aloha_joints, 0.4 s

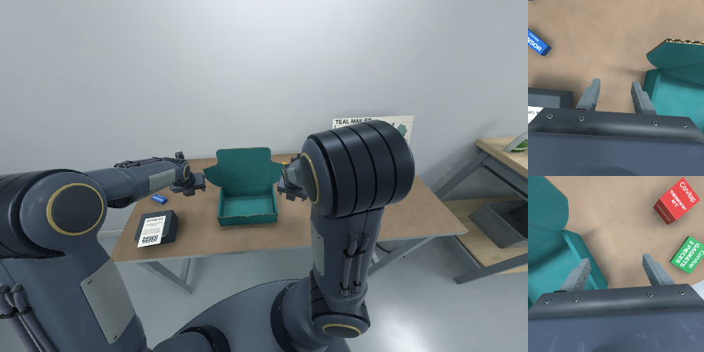R joints -59 30 -73 124 0 23 32, 418 -285 126, 30 -21 -93, -64 -77 -4, 82. L joints -35 39 -23 94 -14 30 18, 569 78 139, 41 -7 -91, -13 -99 1, 48. Torso joints 544. Base. Head -20 46. Camera 47 -27 699, 65 -24 -73, -34 -94 0
[-0.607, 0.684, -0.406, 1.647, -0.250, 0.530, 0.320, 0.44, -1.033, 0.524, -1.280, 2.160, -0.005, 0.401, 0.553, 0.74, 0.544, 0.000, 0.000, 0.000, -0.350, 0.811]

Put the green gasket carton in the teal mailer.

[-0.456, 0.815, -0.496, 1.419, -0.133, 0.688, 0.490, 0.49, -0.837, 0.492, -1.349, 2.236, 0.056, 0.385, 0.604, 0.74, 0.544, 0.000, 0.000, 0.000, -0.350, 0.811]
